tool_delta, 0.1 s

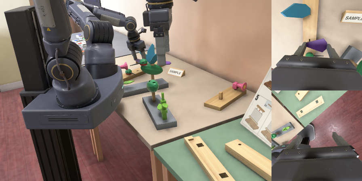R 51 233 784, 0 100 0, -17 0 -98, 110. L -30 531 1719, 14 98 16, 65 3 -76, 72. Base. Camera 633, -4 39 92, 99 10 0

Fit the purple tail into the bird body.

R500500500500500500500 L501512452500498491490 B500500500
